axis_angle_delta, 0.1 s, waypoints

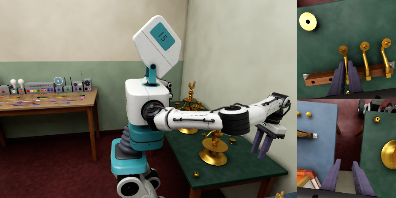R 507 -351 248, -10 0 -100, 6 100 0, 32. L 415 692 39, 9 0 -100, 0 100 0, 9. Base. Camera -117 -894 741, 18 92 -34, 98 -19 2

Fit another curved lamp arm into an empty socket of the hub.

right position: -0.1 0.0 0.0
left position: 0.0 0.0 3.0; rotation: 0.17 0.59 0.79 0.7; gripper: 0.0
base: 0.0 0.0 0.0
